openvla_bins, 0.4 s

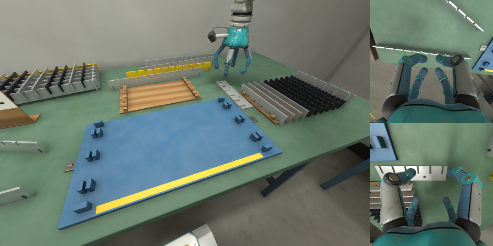R 166 -203 490, 1 71 70, 48 -62 63, 80, tips 0 -47 123, 47 0 123, 0 47 123, -47 0 123. L -459 33 113, 0 71 70, 30 -67 68, 27, tips 0 21 123, 20 0 123, 0 -20 123, -20 0 123. Base. Head -22 44. Camera 270, 0 -72 -69

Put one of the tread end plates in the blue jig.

127 140 138 128 128 128 163 128 128 128 128 128 128 128 128 128 128 128 128 128 128 128 128 128 128 55 128 128 128 128 128 128 128 128 128 128 128 128 128 128 128 128 128
